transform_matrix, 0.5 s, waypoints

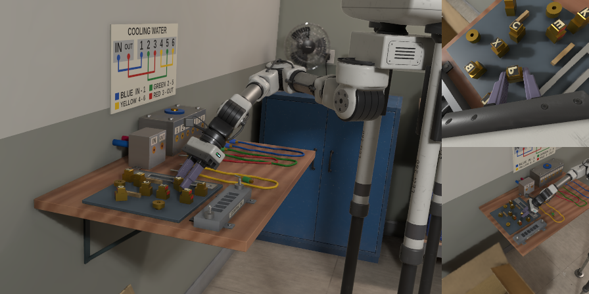R 700 7 33, 59 29 -75, 45 -89 1, 27. Base. Camera 847 1292 470, -18 -95 -25, -98 17 6
matrix: 0.667 0.450 0.594 0.700 0.342 -0.893 0.294 0.007 0.662 0.007 -0.749 0.033; gripper: 0.027
base: 0.000 0.000 0.000

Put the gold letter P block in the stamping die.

matrix: 0.568 0.450 0.689 0.699 0.295 -0.893 0.340 0.007 0.768 0.011 -0.640 0.032; gripper: 0.021
